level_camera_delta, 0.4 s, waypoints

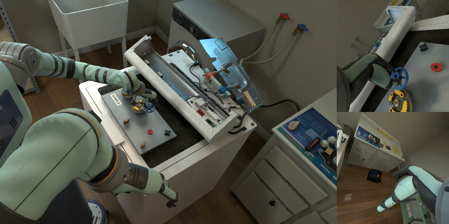R 3 440 159, 0 100 0, 100 0 -9, 81, tips 13 -10 103, 18 89 104, 3 90 105. L 9 871 735, 0 100 0, -95 0 -33, 8, tips 12 -23 104, 13 -51 105, 6 -37 54. Base. Camera 969, 9 77 63, 99 -11 0

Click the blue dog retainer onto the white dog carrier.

R500500500 L457486539500482500492t501489497i502510496m500499498 B500500500
